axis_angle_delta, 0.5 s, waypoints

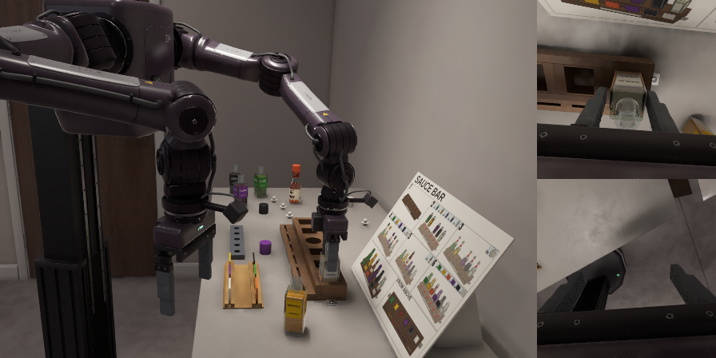R 310 -372 1056, 0 0 -100, -19 -98 0, 110. L 529 -6 954, 0 0 -100, 23 -97 -1, 50. Base. Camera 529 -1023 1432, -14 95 -27, 99 15 3

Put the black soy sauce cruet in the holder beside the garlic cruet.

right position: 0.0 0.0 0.0; rotation: -0.96 -0.28 0.08 0.1
left position: -0.1 -0.2 15.0
base: 0.1 0.0 0.1
